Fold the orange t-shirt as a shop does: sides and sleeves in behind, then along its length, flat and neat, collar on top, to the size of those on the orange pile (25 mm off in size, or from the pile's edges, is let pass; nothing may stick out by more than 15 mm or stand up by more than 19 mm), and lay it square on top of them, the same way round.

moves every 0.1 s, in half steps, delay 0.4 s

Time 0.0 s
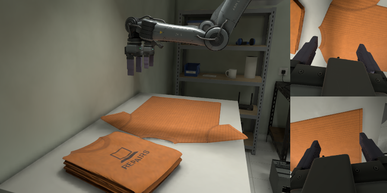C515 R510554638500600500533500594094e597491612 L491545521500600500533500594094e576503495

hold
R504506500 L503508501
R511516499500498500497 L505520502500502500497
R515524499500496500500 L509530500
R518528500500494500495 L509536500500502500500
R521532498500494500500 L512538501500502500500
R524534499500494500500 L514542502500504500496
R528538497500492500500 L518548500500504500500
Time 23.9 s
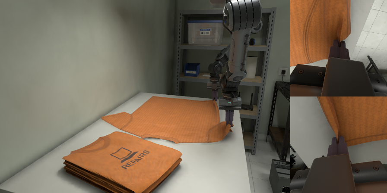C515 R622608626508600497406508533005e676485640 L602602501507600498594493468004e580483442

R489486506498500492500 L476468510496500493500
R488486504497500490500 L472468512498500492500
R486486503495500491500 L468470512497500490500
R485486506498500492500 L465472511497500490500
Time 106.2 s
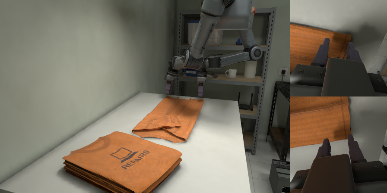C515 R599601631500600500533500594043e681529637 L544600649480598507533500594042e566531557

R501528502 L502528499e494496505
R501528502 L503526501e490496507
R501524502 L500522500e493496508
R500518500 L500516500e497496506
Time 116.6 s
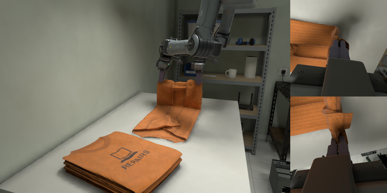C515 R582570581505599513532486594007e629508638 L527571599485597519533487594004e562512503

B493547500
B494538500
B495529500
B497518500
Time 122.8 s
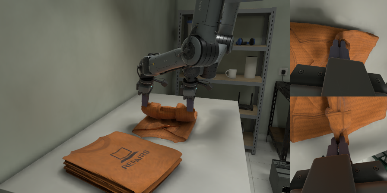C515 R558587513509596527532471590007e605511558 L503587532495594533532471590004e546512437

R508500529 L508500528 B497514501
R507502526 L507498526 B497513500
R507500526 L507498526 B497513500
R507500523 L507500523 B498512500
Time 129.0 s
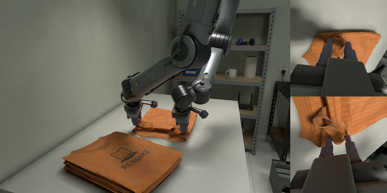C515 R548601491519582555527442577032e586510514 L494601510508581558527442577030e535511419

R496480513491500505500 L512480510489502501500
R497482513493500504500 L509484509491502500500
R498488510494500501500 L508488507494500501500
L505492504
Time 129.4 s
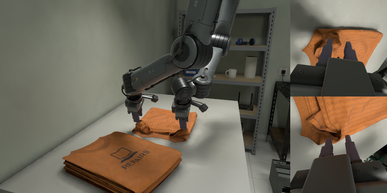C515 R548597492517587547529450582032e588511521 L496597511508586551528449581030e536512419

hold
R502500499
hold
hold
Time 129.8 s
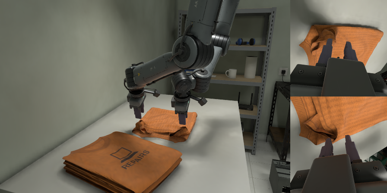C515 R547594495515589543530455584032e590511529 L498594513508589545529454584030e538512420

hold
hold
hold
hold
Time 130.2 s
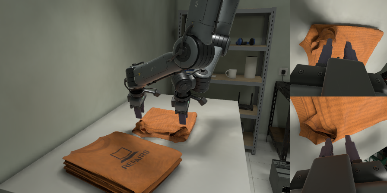C515 R547594495515589543529455584032e590511529 L498594512508589545529454584030e538512420

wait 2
R504500512 L504502512499502498500
R507502523498500501500 L508502525496502497500
R512504537 L512502537496502497500
R516506539498500501500 L515504537495502496500
R516510539496500502500 L514508536495502496500
R513514538 L514510536495504496500
R512518532498500501500 L511514530495504496500
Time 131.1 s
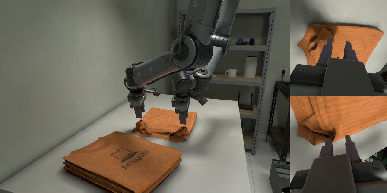C515 R548594497515589542530455584032e591511531 L498594515509589544530455584030e537511422

R507522523 L507518523496502497500
R505528518 L506528515
R506532511 L506534512
R504530507 L502530508
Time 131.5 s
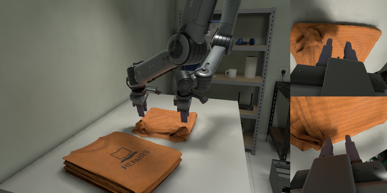C515 R551596506514590541530457585032e598511537 L502596523513590541530457585030e534510431

R500526504 L501524502
R498516492 L496514493
R495504482 L495506482
R492500480 L493502479
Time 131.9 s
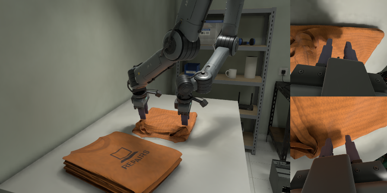C515 R553602510514591540530458585032e603512535 L503601527515591540530458585030e531507438

R492500480 L494502480
R492502480 L492502480
R492502480 L491502478
R492500480 L492502480
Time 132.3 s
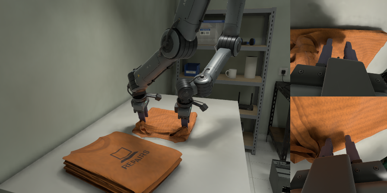C515 R552606509514591540530458585032e603512531 L503605526514591540530458585030e530507439

R494500480 L494500480
R494500480 L493500481
R493500479 L492502480
R492502480 L492502480
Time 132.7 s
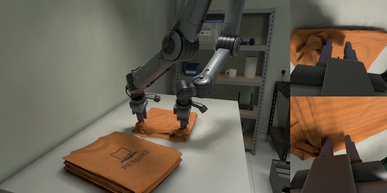C515 R551606504514591540530458585032e600512527 L501605521514591540530458585030e530508435

R493502481 L494502480
R494500480 L494502480
R494500480 L494502480
R492500480 L493500481
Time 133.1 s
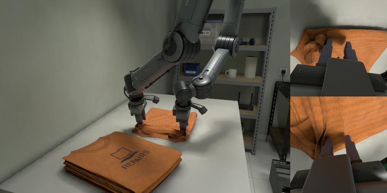C515 R549606500514591540530458585032e598512524 L499605517514591540530458585030e530509432

R492502480 L492500480
R492502480 L492502480
R493500479 L493502479
R494500480 L494502480
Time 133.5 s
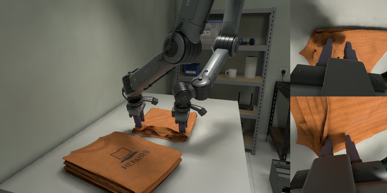C515 R548606496514591540530458585032e596512520 L498606513514591540530458585030e531510428

R494500480 L494502480e492500484
R494502480 L492502480
R492502480 L492500480
R493500481 L494500480
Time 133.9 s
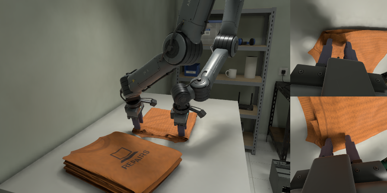C515 R546606491514591540530458585032e594512516 L496606508514591540530458585030e531510425

R494498480498500501503 L493500481500500500504
R493492481496500502500 L491494482496500502500
R494486485492500502508 L495484487492500502510
R496478488485500506500 L497476490487500505500
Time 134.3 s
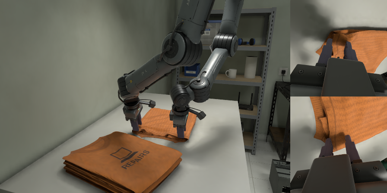C515 R544607487514591540530458585032e592511512 L495606504514591540530458585030e530510422

R499472494481500507506 L499472494481500507506
R500470500477500507500 L502470499475500508500
R502470504475500508504 L500470504473500509504
R502474508475500508500 L500474509475500508500
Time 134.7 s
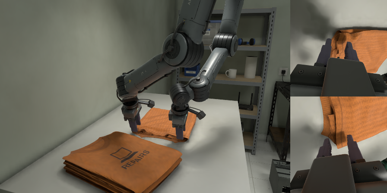C515 R543605483513592537530461587040e592511510 L493605500514592537531460587040e530511419

R502480508478500509500 L504480507477500507500
R501490506486500507500 L502488504485500506500
hold
hold
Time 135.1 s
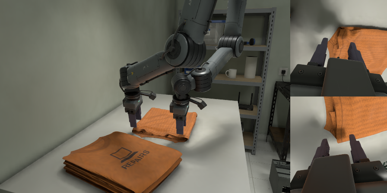C515 R543598482507598521532478592050e602512519 L493598499508597521533478592050e531511419

hold
R505504502500500500503 L500506504
R508510503500500500507 L500510509
R508514503 L501514511
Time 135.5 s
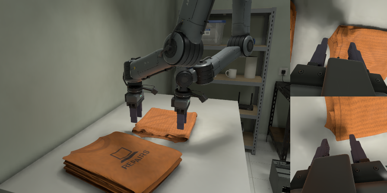C515 R543596483503599510533490594050e612512520 L494595501504599510533490594050e530510422

R508516503500500500511 L502518512502500499503
R511520503 L500520513
R512524505501500497506 L498522514502500499505
R508526503 L499526512502500499500
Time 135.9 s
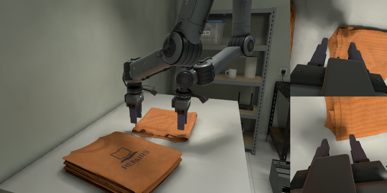C515 R544597484503599510533490594051e613512520 L493596501504599510533489594050e530510423

R504526500 L499526507503500501500
R504526500 L501526502
R502524499 L500526500
R500522500 L498524501
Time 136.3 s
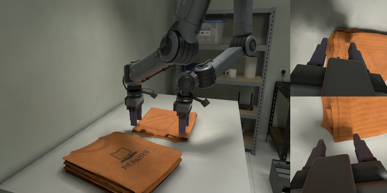C515 R546601484504599510533489594068e614512518 L494601504505599511533488594055e528509427

R500520500 L498520501
R502516499 L502516499
R500512500 L502514499
hold
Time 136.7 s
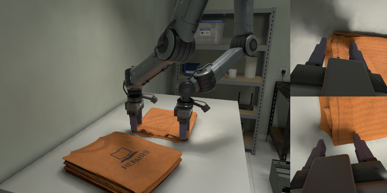C515 R547607484504599510533489594068e614512515 L494607505504599512533487594055e526508430

R498502501
hold
hold
hold
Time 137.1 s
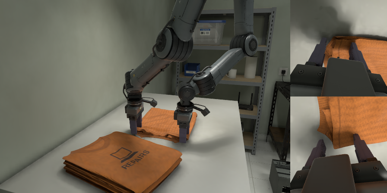C515 R547611484504599510533489594068e613512513 L494611505504599512533487594055e525507432

R502502499 L500502500
R502504499 L500506500
R500506500 L500506500
R500506500 L500506500
R500506500
R500506500
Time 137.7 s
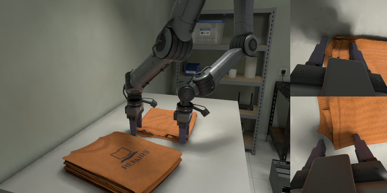C515 R547611484504599510533489594068e613512513 L493611505504599512533487594055e525507432

R500506500 L502504499
hold
L500504500
hold
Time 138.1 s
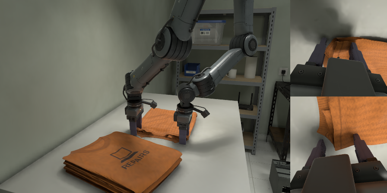C515 R547612484504599510533489594068e612512512 L493612505504599512533487594055e524507433

hold
hold
hold
hold
hold
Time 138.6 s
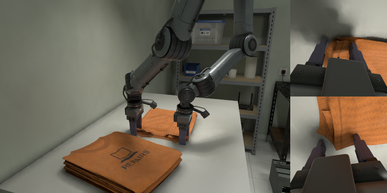C515 R547613484504599510533489594068e612512512 L493613505504599512533487593055e524507433

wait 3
R500504500500500500495 L502504499500500500496
hold
R501506502498500501490 L501504497500498500490
L502504499500498500490
R502504504503500501485 L502506499500500500497
R502504508 L501506502502500499500
R503504510502500499480 L503504501502500499497
R504504512 L504504503
R503504505502500499490 L504504503502500499496
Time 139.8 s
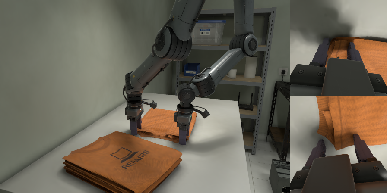C515 R547613484504599510533489594068e612512512 L494613506505599513532486594043e524507433

R505506504502500499500 L504504503
R505504504502498499495 L503506501502500499496
R505504506504500498500 L504506503
R503506505504500498494 L503504501502500499496
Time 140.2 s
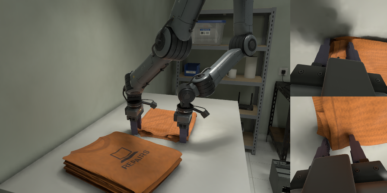C515 R547613486504599512533487594043e612512513 L494613506505599515532484593037e524507434

R504506507504500498500 L504504503504500498500
R505506506504500498494 L503506501504500498495
R505504506504500498500 L504504503
R505506506504500498494 L504504503503498501495
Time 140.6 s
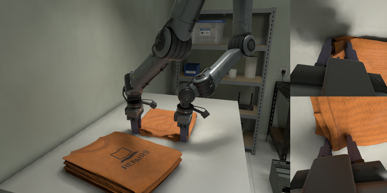C515 R548613487505599515533484593032e611512513 L494613507506598517532482593030e524507434

R505506509505500497500 L504506503504498500500
R505506506505500497490 L504506503505500497490
R505506509508500498490 L502504504505500497490
R506506508510500497493 L503504501506500499493
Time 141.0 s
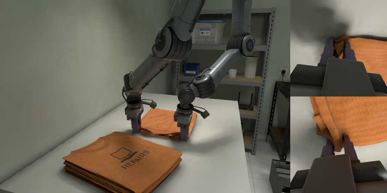C515 R548612488506598518532481593022e610512514 L494612508507598519532480592022e525507434

R506504508509500495493 L504504503508500498493
R507506510511500494495 L503506505512500496493
R506506508511500494495 L504504507512500496500
R505504506509498495500 L504504503508500498495
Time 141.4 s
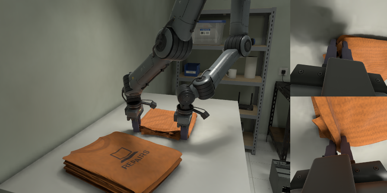C515 R548612489507597523532476591011e607512514 L494612509509597523531475592014e525507433

L504506503505500497495
R505504504502500499500 L503506501502500499500
hold
hold
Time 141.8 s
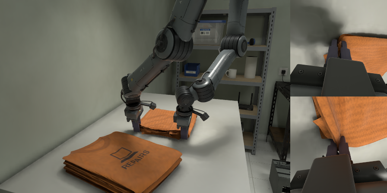C515 R548612490510595530531468589009e602512514 L495612510511595531531467589008e525507432

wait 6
L503504501
R505498504 L503498501
R505488504 L503490501
R504480503499500498500 L501480502498500501500
R501474502 L500472500
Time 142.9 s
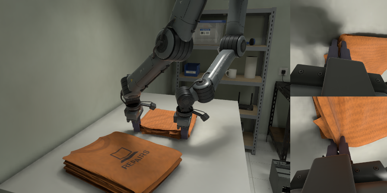C515 R549612490510594532531467589009e601512513 L495612510512594532531466589008e525507432

R499468503498500501500 L498466501498500501500
R501464502 L501464502498500501500
R504462503 L501462502498500501500
R501460502497500499500 L498460501498500501500
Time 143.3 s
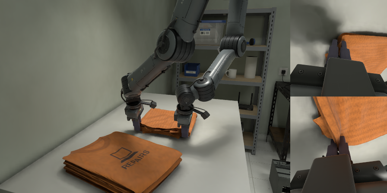C515 R549610491511594531531467589008e602512515 L495610510511594531531467589008e526508430

R498460501 L498460501498500501500
R501462502 L501462502496500502500
R502466499498500501500 L500466500
R501472502 L500470500
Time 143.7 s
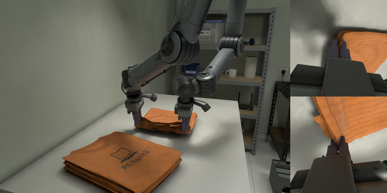C515 R550602491510595530531468589008e602513522 L495602510510595530531468590008e529509426

R500476500 L501476502
R500482500499500498500 L499482503498500501500
R500490500
R500498500 L500498500
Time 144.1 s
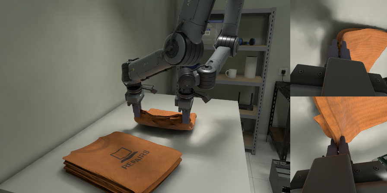C515 R550593491510595529531470590008e600512529 L495593510509595528531470590008e531510424

hold
hold
hold
hold
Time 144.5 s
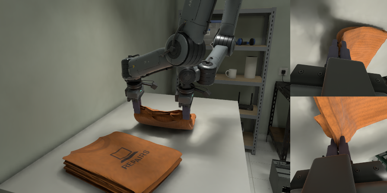C515 R550589491510595528531470590008e598512533 L495589511509596527531471591008e533510424

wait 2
Le490498498
Le471496492
Le456492489
Le449488488
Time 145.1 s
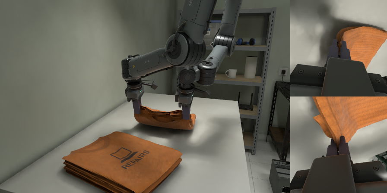C515 R550589491510595528531470590008e598512533 L495589510509596527531471591008e533510424

Le447484489
L500500500e446482492
Le447480494
Le446480496
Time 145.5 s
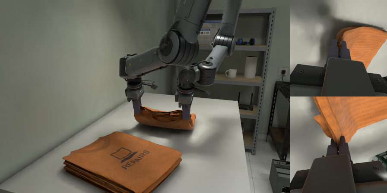C515 R549589491510595528531470590008e598512533 L495589510509596527531471591008e527510423

Le447478498
Le448474500
Le452472502
Le454470506
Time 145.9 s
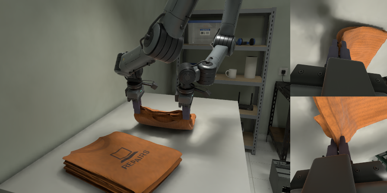C515 R549589491510595528531470590008e598512533 L495589510509596527531471591008e516506420

Le453468509
Le455468510
Le457466513
Le458464515
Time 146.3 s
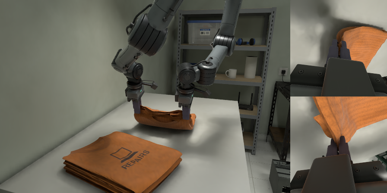C515 R549589491510595528531470590008e598512533 L495589510509596527531471591008e505500420

R500498500 L500498500e464466517
R500492500498500501500 L500492500499502498500e476476510
R501484502 L500482500
R501476502498500501500 L500474500
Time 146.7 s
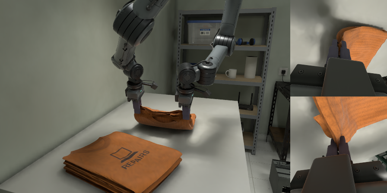C515 R550589491510595528531470590008e598512533 L495589510509596527531471591008e495493422

R501470502496500502500 L500468500496500502500
R499464503496500502500 L501464502495500503500
R501460502496500502500 L502460504496500500500
R500456500496500500500 L499456503496500500500
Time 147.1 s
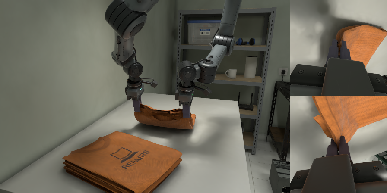C515 R550587492510596527531471591008e597512535 L495587510510596527532471590008e489488424

R500452500494500501500 L498452501495502503500
R500452504 L501454502495502503500
R502454504496500500500 L501454502494500501500e486480512
R500456500494500501500 L498456501494500501500e485480515
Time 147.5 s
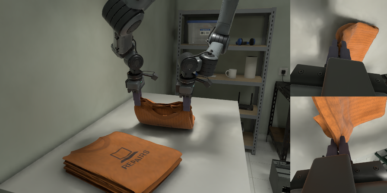C515 R550579492508597524532475591008e594510542 L496579511509597524532474591008e487486423

R500458500 L501458502494500501500e489484513
R501464502496500502500 L501462502e490486512
R499468503496500502500 L501466502496500502500e487478514
R500474500 L501474502e489480513
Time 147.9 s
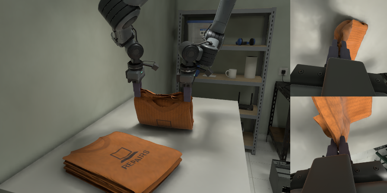C515 R550568492507598520532479592008e590507550 L495568511507598520532479592008e484483425

R500480500498500501500 L501480502498500501500
R502488499
L500496500
hold
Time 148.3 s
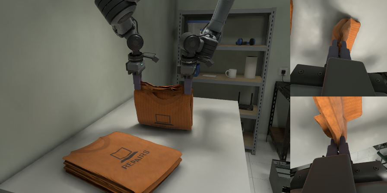C515 R550560493506598517532482593008e587504554 L496560511506598517533482593008e482479427

hold
hold
R500492500e496490500 L500492500e499490503
R500476500e496474500 L500476500e499474503
